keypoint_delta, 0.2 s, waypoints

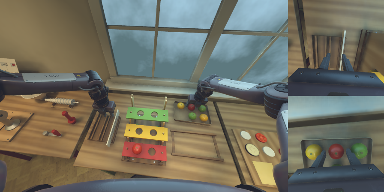R 353 678 471, 2 98 17, 99 0 -11, 64. L -218 608 353, 0 100 0, 99 0 -13, 36. Base. Head 0 50. Camera 729, 0 77 64, 100 0 0

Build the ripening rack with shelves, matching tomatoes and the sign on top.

R501515500499500500499501502 L499500500 B500500500 E500500
